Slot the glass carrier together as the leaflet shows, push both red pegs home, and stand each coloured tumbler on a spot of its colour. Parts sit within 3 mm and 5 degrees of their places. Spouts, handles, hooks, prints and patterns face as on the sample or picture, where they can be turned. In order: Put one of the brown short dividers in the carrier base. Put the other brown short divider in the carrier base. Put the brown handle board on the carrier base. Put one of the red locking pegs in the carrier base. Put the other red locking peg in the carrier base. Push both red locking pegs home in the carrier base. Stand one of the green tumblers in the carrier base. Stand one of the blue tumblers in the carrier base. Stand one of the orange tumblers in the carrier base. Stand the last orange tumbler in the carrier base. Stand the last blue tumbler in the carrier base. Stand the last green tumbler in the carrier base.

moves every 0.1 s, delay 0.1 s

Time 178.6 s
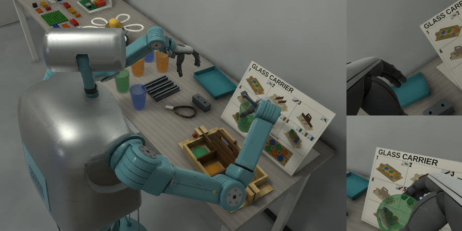C544 R575715483459579545574499568070t515503625i521588626m504588625e543716393 L520712545524597492423514438079t515500624i521407626m504407626e432712543

R494501489500480500500
R494501489500480500500
R494501489500481500500
R494502489499481500500
R494502489499481500500
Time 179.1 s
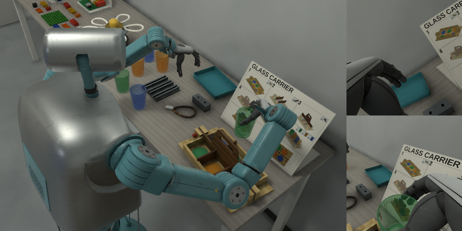C544 R572716476445579528545499589070t515503625i521588626m504588625e545712394 L520712545524597492423514438079t515500624i521407626m504407626e432712543

R494502489500480501500
R494501489500480501500
R494501489500481500500
R494502489500481500500
R493509489500482500500
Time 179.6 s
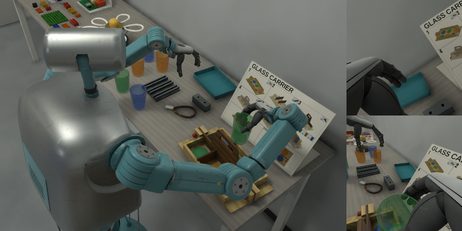C544 R568718470439579508512499599070t515503625i521588626m504588625e547706399 L520712545524597492423514438079t515500624i521407626m504407626e432712543

R494516491499484500500
R497523494499490500500
R499524498
R499517499500499500500
R500506500
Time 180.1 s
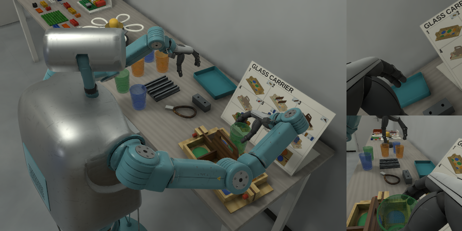C544 R566728466438579495492500600070t515503625i521588626m504588625e546707401 L520712545524597492423514438079t515500624i521407626m504407626e432712543

hold
R500499500
hold
hold
R496507500500500499500
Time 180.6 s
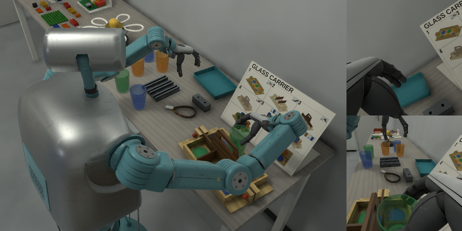C544 R566728466439579495492500600070t515503625i521588626m504588625e546707401 L520712545524597492423514438079t515500624i521407626m504407626e432712543

R493515500500500498500
R494521499499500498500
R498523500
R500524500
R500523500
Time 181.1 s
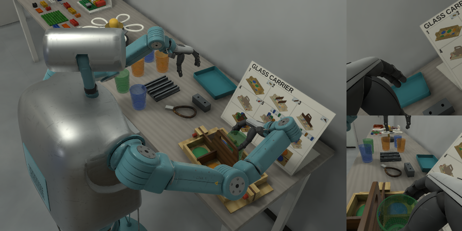C544 R564739466440580494492501600070t515503625i521588626m504588625e544712400 L520712545524597492423514438079t515500624i521407626m504407626e432712543

R500517500
R500510500
R500504500
hold
hold
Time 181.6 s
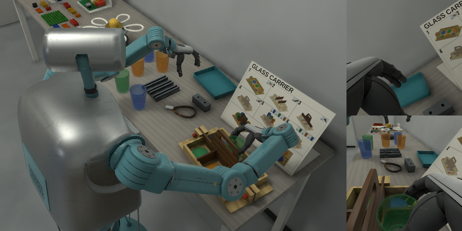C544 R564744466440580495492500600070t515503625i521588626m504588625e543713400 L520712545524597492423514438079t515500624i521407626m504407626e432712543

R500502500500500500500t501512500i499492500m500496499
Rt500504500i500497500m500499500
Rt499500500i500501500m500501500
Rt500499500i500502500m500502500
Rt500499500i500502500m500503500
Rt500498500i500503500m500503500
Rt500495500i500507500m500507500
Rt500493500i500508500m500508500
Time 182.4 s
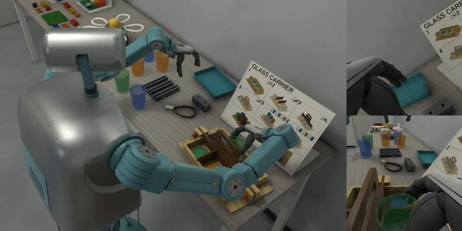C544 R564744466440580495492501600077t515500625i522592626m504592625e543714400 L520712545524597492423514438079t515500624i521407626m504407626e432712543

Rt500496500
hold
hold
R500498500
R500496500
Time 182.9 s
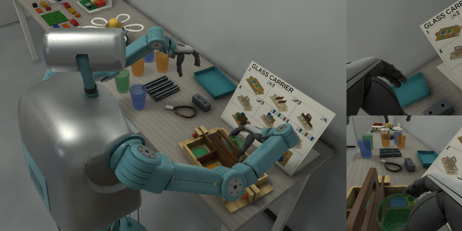C544 R564744466440580495492501600089t515495625i522599625m504599625e543714400 L520712545524597492423514438079t515500624i521407626m504407626e432712543

R500493500i499501500
R500493500
R500495500
hold
hold
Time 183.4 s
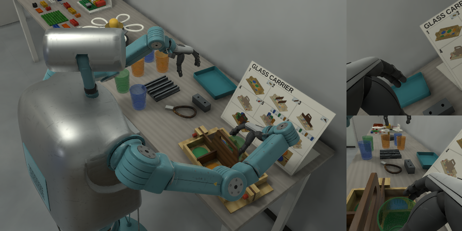C544 R564742466440580495492501600090t515495625i521600625m504599625e543713400 L520712545524597492423514438079t515500624i521407626m504407626e432712543

hold
R500485500 L487504502497502499500t500506500i500494500m500494500
R501471500500502500500 L473508505494504498500t500509500m500490500
R505469497500508500500 L461512508491506498500i500494500
R510477494501514500500 L455514508489507498500i500496500
R513487492501518501500 L453515508489508498500
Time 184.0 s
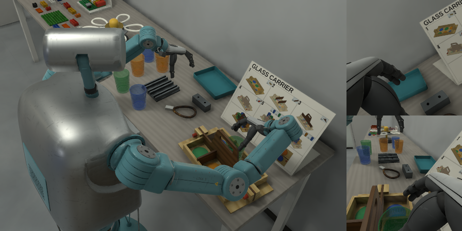C544 R565731465440580499499500600090t515495625i521600625m504599625e545712396 L508716547525595481419510442096t515509624i521399626m504397626e415717545

R514492493501519501500 L452515509489508497500
R514495493500519501500 L451516509489508497500
R514495492500519501500 L452516509488507497500
R513495492501520501500 L452515508488507498500
R514494492501520500500 L453516508489508498500e462504484
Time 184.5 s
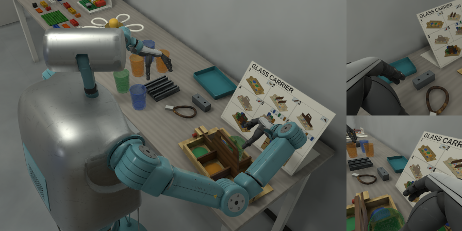C544 R573727462442579521533500594090t515495625i521600625m504599625e543716385 L483723551526587459412504453096t515509624i521399626m504397626e386719541

R513494492501519500500e496504478 L454518508489508498500e470507482
R513495493501519501500 L459521507490507498500
R513495493501520501500 L474523504493504499500
R514495493500520501500 L489523502497502500500
R513495493500519501500 L498515500499501501500
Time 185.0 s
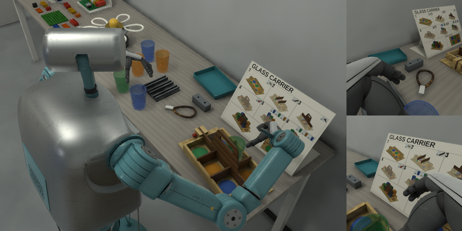C544 R580724459453578541565499576090t515495625i521600625m504599625e540719375 L464733554524579443408501462096t515509624i521399626m504397626e375723533

R513494493501519500500 L500506500
R512494493501519500500
R513495492500520501500
R513495493500520501500
R512495494501519500500
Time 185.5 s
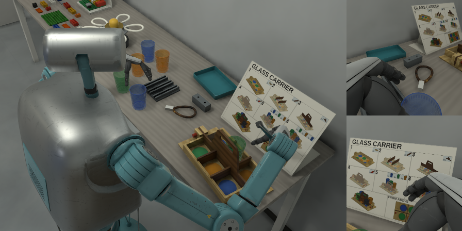C544 R588721455469577555587500549090t515495625i521600625m504599625e538720369 L464736554523579443407500462096t515509624i521399626m504397626e376723533

R510495495501515500500
R507497496500511500500
R504498498500506500500
hold
hold
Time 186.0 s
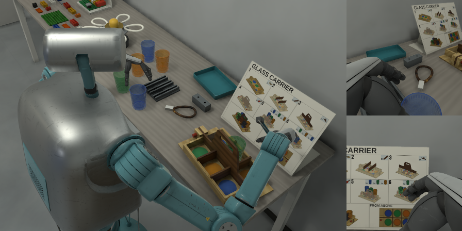C544 R592719453481576562595500530090t515495625i521600625m504599625e537721369 L464736554523579443407500462096t515509624i521399626m504397626e376723533

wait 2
L496505494
L493510489
L495514489
L500517492
L503518494
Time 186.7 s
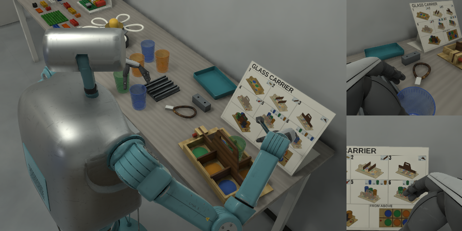C544 R592719453481576562595500530090t515495625i521600625m504599625e537721369 L462740550523579443407500462096t515509624i521399626m504397626e373726529

L502516495
L501510497
hold
hold
hold
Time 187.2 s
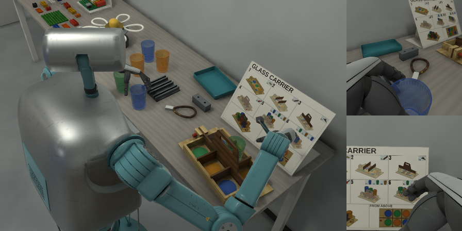C544 R592719453481576562595500530090t515495625i521600625m504599625e537721369 L462746548523579443407500462096t515509624i521399626m504397626e373727527

Lt500493501i500502500m500505500
Lt500487501i500508500m500510500
Lt500487500i500507499m500511500
Lt500496500i500494498m499500500
Lt500497500i500497500m500502500
Lt501490500i500506500m500506499
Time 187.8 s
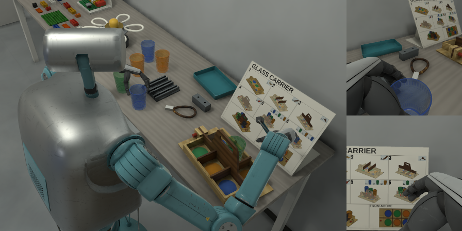C544 R592719453481576562595500530090t515495625i521600625m504599625e537721369 L462746548523579443407500462079t515497625i521402626m504405626e373727527

Lt501483499i500514501m500509499
hold
Lt501485499i500508500m500508500
Li500509500
hold
Lt500486500i500507501
Lt500487500i500506501m500506500
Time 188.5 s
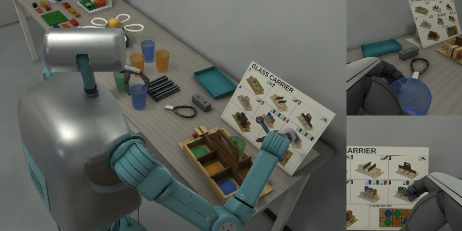C544 R592719453481576562595500530090t515495625i521600625m504599625e537721369 L462746548523579443407500462070t515494625i521408626m504409625e373727527

Lt500489500i500505501
Lt500487500
L500497500t500484499i500508500m500507499
L501485500
L503473498t501484499
L516471490t501485500m501507500
L530476481t501486500i500507501
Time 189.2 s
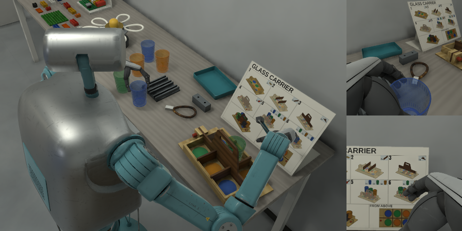C544 R592719453481576562595500530090t515495625i521600625m504599625e537721369 L465737547523579443407500462070t514493625i521408626m504409625e374725530

L540483475t501487500i499506501
L543488472
L544490470500499499500t502485499i499508500e536509507
L545490470t502484499e541511504
L545490470i500508500
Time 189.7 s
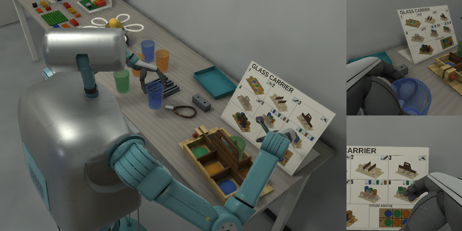C544 R592719453481577561595500530090t515495625i521600625m504599625e537721369 L487731532523579443408500462070t515493625i521408626m504409625e391728535

L545491471
L545491471500499500500t501486500i500507501
L545490471
L544490471t501487500
L544491471t501486499
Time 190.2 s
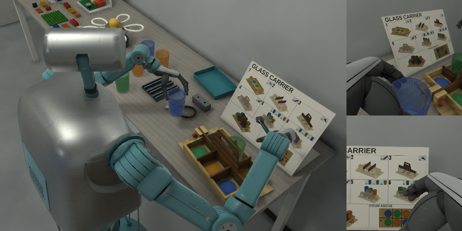C544 R592719453481577561595500530090t515495625i521600625m504599625e537721369 L511726516523579443408499461070t515494625i521408626m504409625e416729535

L544491470500499499500t501484499i500508500
L545490470
L544490471
L544490471
L544491471t501486500i500507501e539482490
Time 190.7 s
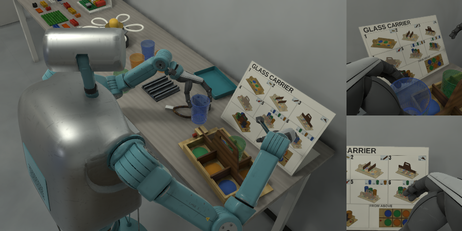C544 R592719453481577561595500530090t515495625i521600625m504599625e537721369 L534722500524579444408500461070t515493625i521408626m504409625e440726527

L544492471500499499500e535473499
L540500474t501487500e528473501
L534509478t501485499e522483494
L521518488t501484499i500508500e510498491
L508522496e500508494
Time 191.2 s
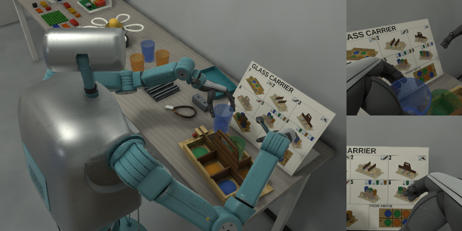C544 R592719453481576562595500530090t515495625i521600625m504599625e537721369 L553723487525579444408500460070t515493625i521408626m504409625e454716524

L500516500m500508499e496508498
L499506501
Lt501486499m500507499
hold
Lt501487500i500506501
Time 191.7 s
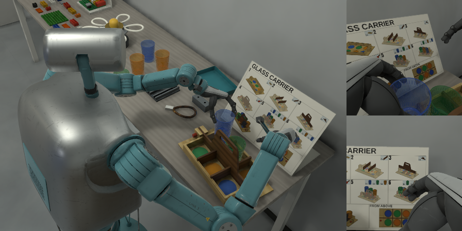C544 R592719453481576562595500530090t515495625i521600625m504599625e537721369 L553728487525579444408500460070t515494624i521408626m504409625e453719523

L498503499t501488500i500505501m500506500
L495511497t501489500m500505500
L494519497t501488500m500506500
L496523498t501485499i500508500
L498525499t501484499m500507499
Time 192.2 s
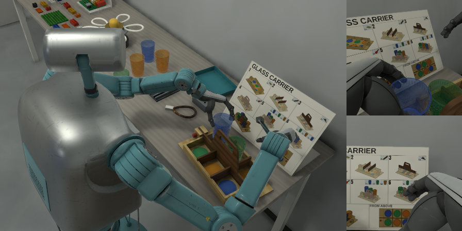C544 R592719453481576562595500530090t515495625i521600625m504599625e537721369 L551735486525579444408500460070t515494625i521408626m504409625e450722523

L500525500
L500521501t501486500
L500515500t501487500i499507501
L500508500t501488500i499506501m500506500
Lt500489500i500505501
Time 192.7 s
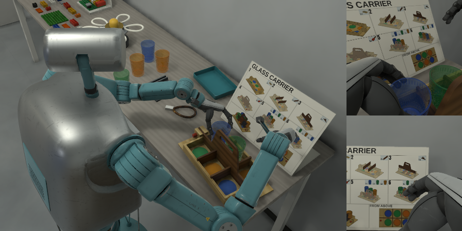C544 R592719453481576562595500530090t515495625i521600625m504599625e537721369 L551744486525579444408501460070t516494625i521408626m504409625e448726521

Lt500487499i500506500
Lt499485499i500508500m500507500
Lt499484499
Lt499487500i500507501m500506500
L499500501t499488500i500505501
L500498501t499490500m501505500
L501498500t499489500
Lt499486499i500507500m500506499
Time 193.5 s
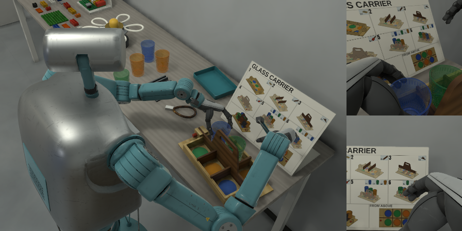C544 R592719453481576562595500530090t515495625i521600625m504599625e537721369 L551744486525579444408500460071t515494624i521408626m504409625e448726521

L501500499t500484499i500508500m500507499
L500502499
Lt501486500m500507500
L500502500t501488500i499506501m500506500
Lt500489500i499505501
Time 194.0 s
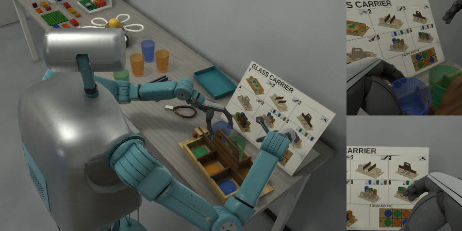C544 R592719453481576562595500530090t515495625i521600625m504599625e537721369 L551744486525579444408500460070t515494624i521408626m504409625e448726520

Lt500490500
Lt499488500
L500502500t500494500i500503500m500503500
Lt500499500i500499500m500499500
Lt500501500
Lt500501500i500498500m500498500
Lt500502500i500498500m500498500
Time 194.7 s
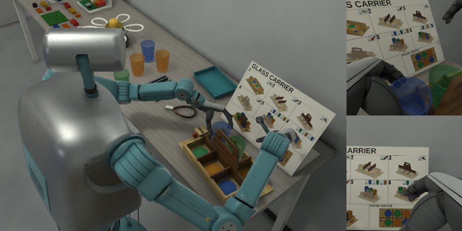C544 R592719453481576562595500530090t515495625i521600625m504599625e537721369 L551744486525579444408500460074t516496624i521407626m504408625e448726520

Lt500503500i500497500m500497500
Lt499510500i500495500m500493500
Li500494500
Li500497500
Li500501500m500499500
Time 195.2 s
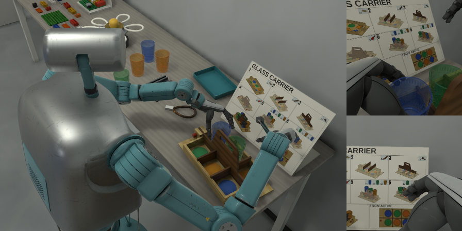C544 R592719453481576562595500530090t515495625i521600625m504599625e537721369 L551744486525579444408500460091t515506624i521399626m504400625e448726520

L500499500i500502500
L500497500
L500495500
L500493500
L500493500
hold
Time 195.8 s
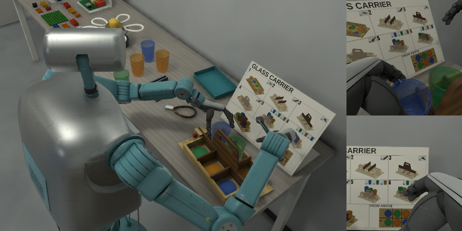C544 R592719453481576562595500530090t515495625i521600625m504599625e537721369 L551742486525579444408500460091t515506624i521401626m504400625e448725521

hold
hold
L500489500
L500477500
L500467500
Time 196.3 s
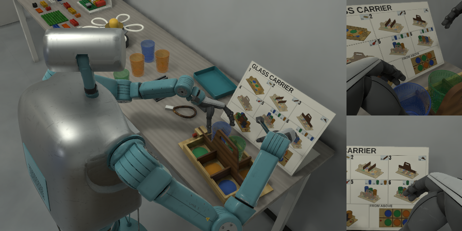C544 R592719453481576562595500530090t515495625i521600625m504599625e537721369 L551737486525579444409500460091t515506624i521401626m504400625e449724522

L500465500
L500469500e509484507
L500477499
L500488500
hold
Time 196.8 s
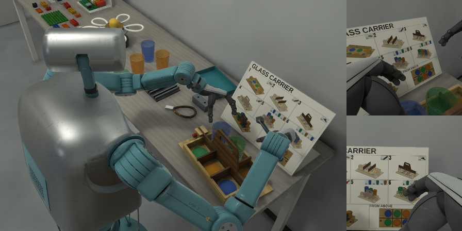C544 R592719453481576562595500530090t515495625i521600625m504599625e537721369 L551724486525579444408500460091t515506624i521401626m504400625e453717524

hold
hold
B500503500
B500510500
B500520500
B500530500
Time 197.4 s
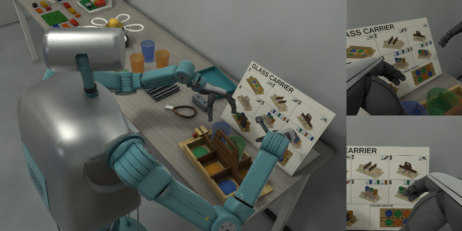C544 R590719455481576562595500530090t515495625i521600625m504599625e534721372 L550724488525579444408500460091t515506624i521401626m504400625e451717527

B500539499
B500547499
B500554499
B500560499
B500564499
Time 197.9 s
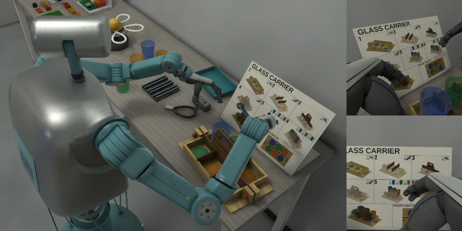C544 R575719475481576562595500530090t515495625i521600625m504599625e518721393 L535724507525579444408500460091t515506624i521401626m504400625e435717549

B500566499
B500566499
B499565499
B499563500
B500558500
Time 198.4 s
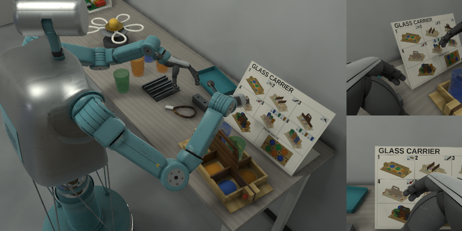C544 R553719503481576562596500530090t515495625i521600625m504599625e496721421 L513724536525579443408500460091t515506624i521401626m504400625e413717577

B500552499
B500545499
B500538499
B500529500
R501501499 L501500499 B500518500
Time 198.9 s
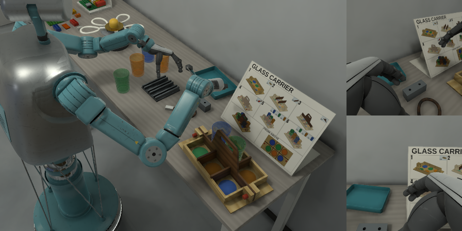C544 R537719523481577562596500529090t515495625i521600625m504599625e481721440 L497723556525579443408500461091t515506624i521401626m504400625e399717596

B500508500
hold
hold
hold
hold
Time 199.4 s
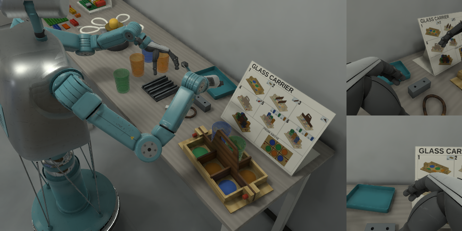C544 R536719526481576562596500529090t515495625i521600625m504599625e480721441 L495724559525579443408500461091t515506624i521401626m504400625e398717598

L492499512500498500500
L484499525500495500500
L477499537499493500500
L474499542499492500500
L473498545500491500500
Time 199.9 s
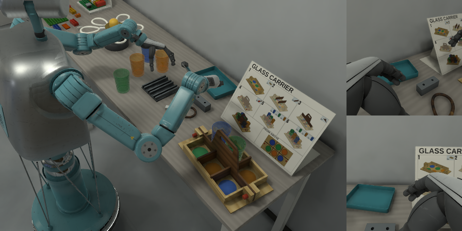C544 R536719526481576562596500529090t515495625i521600625m504599625e480721442 L489723570529578445411500454091t515506624i521401626m504400625e388720605

L473498545500491500500
L472498545499491500500
L472498545499492500500
L472498544500492500500e466496517
L473498544500491500500
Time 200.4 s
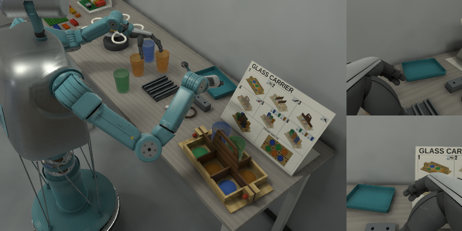C544 R536719526481576562596500529090t515495625i521600625m504599625e480721442 L475722594538578450420500440091t515506624i521401626m504400625e371720614

L473498545500491500500
L473497545500491500500
L472498545499491500500
L472498545499491500500
L473498545500491500500
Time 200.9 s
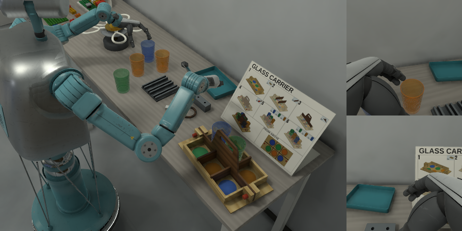C544 R536719526481576562596500529090t515495625i521600625m504599625e480721442 L461721618546577456431500428091t515506624i521401626m504400625e354717620

L473498544500492500500
L473498543500492500500
L474498542500492499500
L479498535500493499500
L485499526500494500500
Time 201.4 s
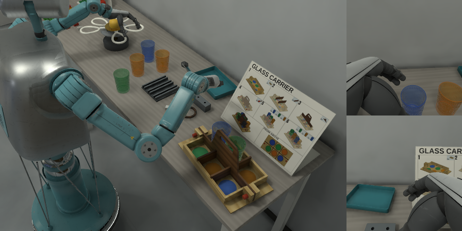C544 R536719526481576562596500529090t515495625i521600625m504599625e480721442 L447719642553576463442500418091t515506624i521401626m504400625e342713622

L492500513
hold
L500500500
L500500500
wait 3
L501500499
hold
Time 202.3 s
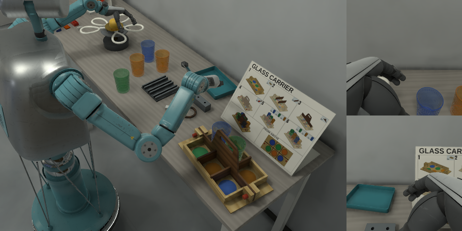C544 R536719526481576562596500529090t515495625i521600625m504599625e480721442 L445719647554577465446500416091t515506624i521401626m504400625e341712622

L501500499
hold
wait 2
R490501511t500496499i500503500m500504500
R480503522
R471504532500499500500
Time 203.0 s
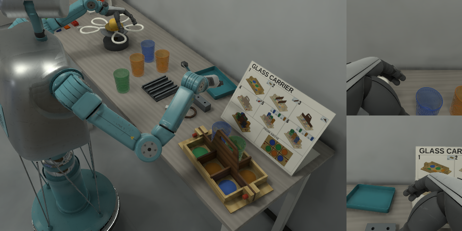C544 R533720529481576562596500529094t515493624i521602625m504601625e479722444 L445719646554577465446500416091t515506624i521401626m504400625e341712622

R466504537499498500500
R464505540
R464505540500499499500
R464505540500499499500
R464504540500499500500
